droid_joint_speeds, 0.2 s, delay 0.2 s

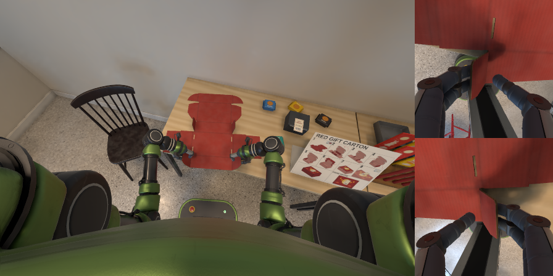R joints 8 -11 104 54 -98 88, 388 -140 863, 0 24 -97, 0 -97 -24, 25, tips 0 -21 145, 12 21 147, -12 21 147. L joints 8 -11 104 54 -98 88, 389 142 863, 0 -24 -97, 0 -97 24, 25, tips 0 22 146, 12 -21 147, -12 -21 147. Torso joints 715. Base. Camera 94 4 1700, 44 3 -90, 7 -100 0

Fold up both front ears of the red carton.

[-0.21, -0.01, -0.10, 0.27, 0.25, 0.02, 0.80, 0.000, 0.000, 0.000, 0.000, 0.000, 0.000, 0.000, 0.000, 0.000, -0.23, 0.02, -0.12, 0.24, 0.24, 0.07, 0.80, 0.000, 0.000, 0.000, 0.000, 0.000, 0.000, 0.000, 0.000, 0.000, 0.000, 0.000, 0.000, 0.00]
